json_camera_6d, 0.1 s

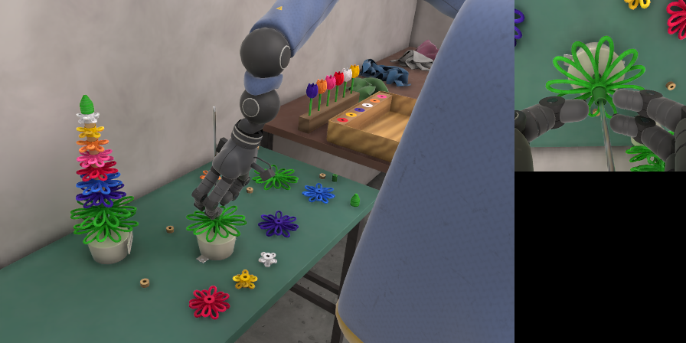R -88 77 994, -35 78 52, -52 29 -80, 24, tips 0 -24 158, 15 22 160, -15 22 160. Camera 674, 3 -87 -49
{"arm": {"position": [-0.088, 0.077, 0.994], "rotation": [0.774, 0.554, -0.306, -0.524, 0.291, -0.800], "gripper": 0.024, "thumb": [0.000, -0.024, 0.158], "index": [0.015, 0.022, 0.160], "middle": [-0.015, 0.022, 0.160]}}

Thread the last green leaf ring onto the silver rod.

{"arm": {"position": [-0.061, 0.075, 0.981], "rotation": [0.775, 0.554, -0.305, -0.524, 0.293, -0.800], "gripper": 0.023, "thumb": [0.000, -0.024, 0.158], "index": [0.015, 0.023, 0.160], "middle": [-0.015, 0.022, 0.160]}}
